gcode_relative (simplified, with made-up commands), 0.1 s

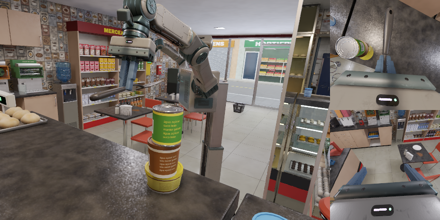R 391 -566 341, 61 -62 -50, -71 -70 1, 110. L 540 855 262, 17 25 -95, 89 -46 4, 8. Camera 537 1405 337, -18 -95 -24, -98 17 5

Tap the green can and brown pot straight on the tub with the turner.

T2 G91 G1 X-9.2 Y5.5 Z2.7 A-0.9 B-1.0 C4.1 S0.2
